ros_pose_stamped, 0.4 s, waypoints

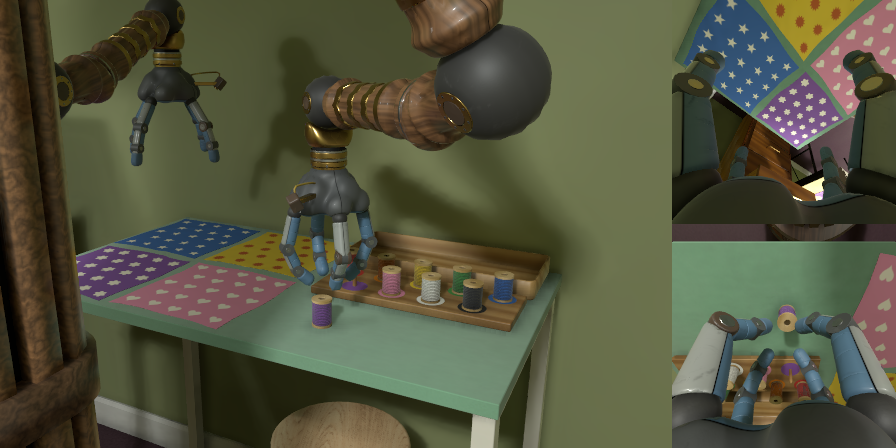R 484 -141 871, 0 0 -100, 71 70 0, 52, tips 0 -36 179, 35 0 179, 0 35 179, -36 0 179. L 661 334 1017, 0 0 -100, 0 -100 0, 195, tips 0 110 179, 110 0 179, 0 -110 179, -110 0 179. Base. Camera -404 -599 1232, 86 43 -27, 45 -89 0
right_pose: {position: {x: 0.4838, y: -0.1410, z: 0.8707}, orientation: {x: 0.385, y: 0.923, z: -0.001, w: 0.000}}
right_gripper: {position: 0.0518}
right_thumb: {thumb_x: 0.0000, thumb_y: -0.0360, thumb_z: 0.1787}
right_index: {index_x: 0.0352, index_y: -0.0004, index_z: 0.1786}
right_middle: {middle_x: -0.0004, middle_y: 0.0353, middle_z: 0.1791}
right_ring: {ring_x: -0.0357, ring_y: -0.0001, ring_z: 0.1788}
left_pose: {position: {x: 0.6614, y: 0.3344, z: 1.0165}, orientation: {x: -1.000, y: 0.000, z: 0.001, w: 0.000}}
left_gripper: {position: 0.1954}
left_thumb: {thumb_x: 0.0000, thumb_y: 0.1098, thumb_z: 0.1788}
left_index: {index_x: 0.1097, index_y: 0.0000, index_z: 0.1789}
left_middle: {middle_x: 0.0000, middle_y: -0.1098, middle_z: 0.1788}
left_ring: {ring_x: -0.1098, ring_y: 0.0000, ring_z: 0.1788}
base: {forward: 0.0000, left: 0.0000, turn_left: 0.000}

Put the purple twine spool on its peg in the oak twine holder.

right_pose: {position: {x: 0.4688, y: -0.1349, z: 0.8348}, orientation: {x: 0.385, y: 0.923, z: -0.002, w: -0.002}}
right_gripper: {position: 0.0516}
right_thumb: {thumb_x: 0.0000, thumb_y: -0.0353, thumb_z: 0.1786}
right_index: {index_x: 0.0349, index_y: -0.0004, index_z: 0.1785}
right_middle: {middle_x: -0.0004, middle_y: 0.0355, middle_z: 0.1791}
right_ring: {ring_x: -0.0351, ring_y: -0.0001, ring_z: 0.1787}
left_pose: {position: {x: 0.6614, y: 0.3343, z: 1.0165}, orientation: {x: -1.000, y: 0.000, z: 0.001, w: 0.000}}
base: {forward: 0.0001, left: 0.0000, turn_left: 0.000}
